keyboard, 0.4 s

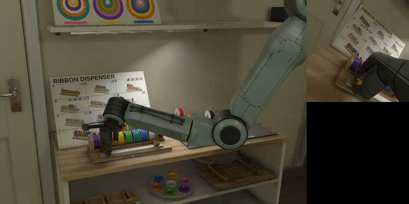R -173 499 1087, -5 98 20, -25 -20 95, 9, tips 15 36 148, 22 75 150, 8 53 84, -13 50 76. Base. Camera 542, 0 28 96, 100 0 0

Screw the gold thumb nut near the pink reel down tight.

> z7 thumb -5 -17 3 index 0 17 3
